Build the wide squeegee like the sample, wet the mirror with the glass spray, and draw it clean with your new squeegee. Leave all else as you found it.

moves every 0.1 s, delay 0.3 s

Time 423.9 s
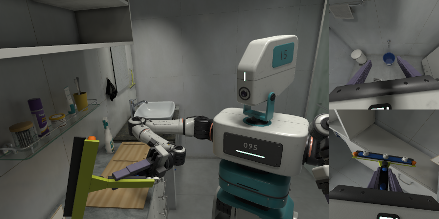C519 R461592365430483430463591515027e463599469 L606609320505570429400499492095e676563345

B489500571
B490499568
R500498501 B491499564
B491499560
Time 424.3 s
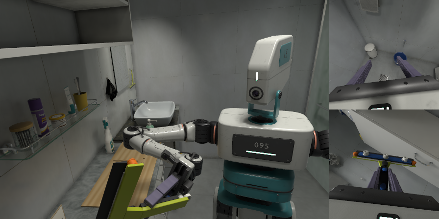C519 R489592336451483414460591505027e463599441 L641609332524570433406499466095e700563371

B492500555
B493500550
B493500544
R499499500 L499500500 B494500539
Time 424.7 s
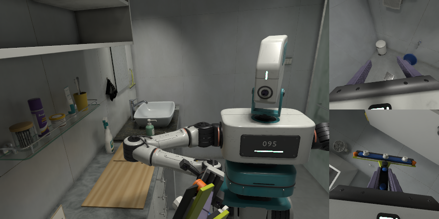C519 R514592321469483406460591497027e468599418 L664609346537570439415500448095e714562396

R499499501 B495500534
R499499501 B496500528
L500500499 B497500521
B498500515
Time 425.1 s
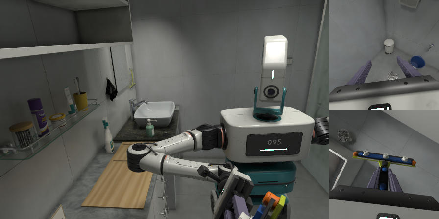C519 R534592313482483403460591491027e475599403 L679609359545570445423499436095e721562416

R499499500 B498500509
hold
B497500500
L499500500 B493500500
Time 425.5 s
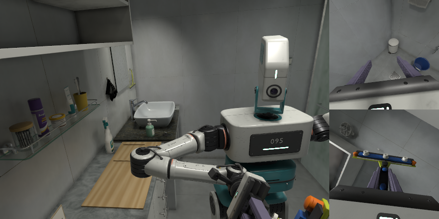C519 R544592311489483402461591489027e478599396 L685609366549570448427500431095e723562425

B488500499
B483500498
B478500498
B474500498
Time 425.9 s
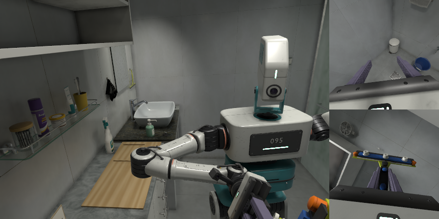C519 R544593311490483402461591489027e479599397 L685609368549571449428500431095e723562427

B470500497
B465500497
B460500496
R500498502 B457500496
